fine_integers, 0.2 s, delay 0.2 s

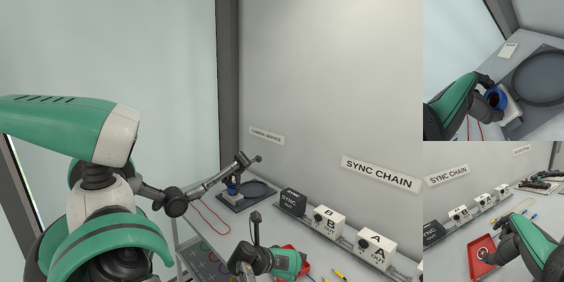R 487 -156 134, 55 53 -64, 70 -71 1, 42, tips 15 8 124, 15 85 126, 7 44 74, -10 40 66, -22 39 59. L 576 312 81, 0 -1 -100, 3 -100 1, 51, tips 16 -12 124, 24 -77 125, 6 -79 125, -10 -40 64, -21 -39 58. Base. Camera 66 -549 714, 40 85 -36, 90 -44 -4
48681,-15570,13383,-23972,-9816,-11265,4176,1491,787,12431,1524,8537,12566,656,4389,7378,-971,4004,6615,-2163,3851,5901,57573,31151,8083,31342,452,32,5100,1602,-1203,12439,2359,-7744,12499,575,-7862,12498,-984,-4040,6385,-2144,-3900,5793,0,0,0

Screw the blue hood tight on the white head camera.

48629,-15520,13421,-23976,-9821,-11274,4169,1550,761,12431,1527,8556,12566,658,4370,7363,-981,4006,6554,-2143,3852,5913,57462,31181,8163,28101,-13895,48,3529,1570,-3834,11956,2211,-6393,12302,580,-6401,12191,-981,-4034,5985,-2044,-4000,5493,8,-4,0
